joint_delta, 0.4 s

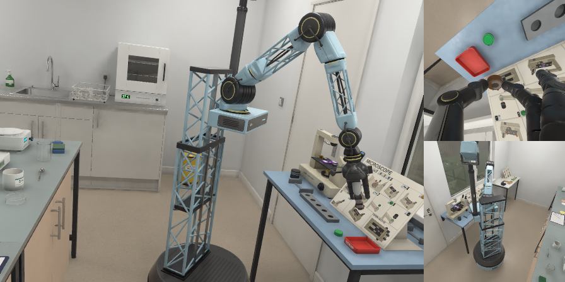R joints 25 45 11 113 -15 3 -96, 724 -164 157, 34 1 -94, -4 100 0, 26, tips 0 -24 175, 30 95 177, 0 26 177, -30 95 177. Torso joints 714. Base. Camera 669 -1648 683, -38 89 -25, 90 43 13

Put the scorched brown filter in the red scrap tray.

R527574482400539522468485t500528488i500499500m500455476r500500500 T499 B500500500
